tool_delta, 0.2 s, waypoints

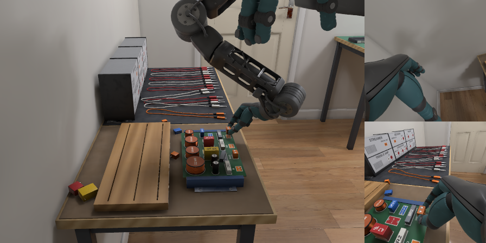R 153 459 846, -61 79 0, 0 -1 100, 7, tips 16 32 124, 16 62 125, 7 45 63, -11 43 56. L 118 55 339, 0 100 0, 90 0 43, 96, tips 15 12 123, 21 -106 124, 4 -106 125, -13 -107 122. Base. Camera 514, 0 45 89, 100 1 0

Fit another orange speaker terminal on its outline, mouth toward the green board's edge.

R499500500500500500493t501512496i502488496r500500500 L500500500 B500500500
